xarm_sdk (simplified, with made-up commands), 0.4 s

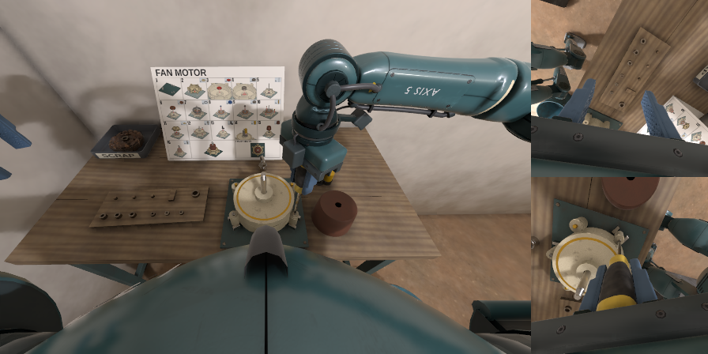R 347 -73 189, -1 0 -100, -86 -52 1, 29. L 311 390 298, 1 0 -100, 94 34 1, 62. Base. Head 0 50. Camera 106 0 492, 64 0 -77, 0 -100 0
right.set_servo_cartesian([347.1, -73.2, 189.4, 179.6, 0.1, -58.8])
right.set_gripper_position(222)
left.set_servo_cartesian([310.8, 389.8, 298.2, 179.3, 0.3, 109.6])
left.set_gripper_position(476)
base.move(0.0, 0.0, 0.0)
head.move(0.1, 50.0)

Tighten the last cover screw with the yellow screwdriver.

right.set_servo_cartesian([350.5, -74.2, 186.4, 180.0, -0.8, -110.9])
right.set_gripper_position(3)
left.set_servo_cartesian([311.1, 389.6, 298.2, 179.4, 0.3, 109.6])
